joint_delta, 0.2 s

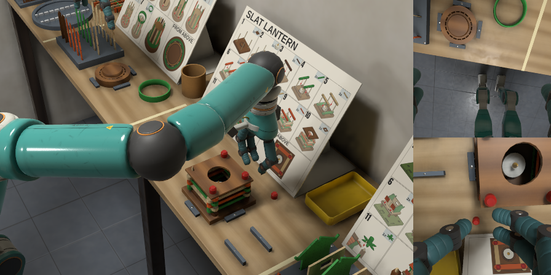R joints 120 90 -89 82 105 -89 -65, 551 -436 123, -1 1 -100, 12 99 1, 22, tips 0 -20 146, 12 19 147, -12 19 147. L joints 136 61 -75 91 -67 104 -27, 509 129 263, 0 0 -100, 0 -100 0, 126, tips 0 75 145, 12 -74 147, -12 -74 147. Torso joints 360. Base. Camera -110 -1078 953, 49 60 -64, 77 -63 0

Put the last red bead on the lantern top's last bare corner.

R456443500400492535446501t500500500i500501500m500501500 B500500500
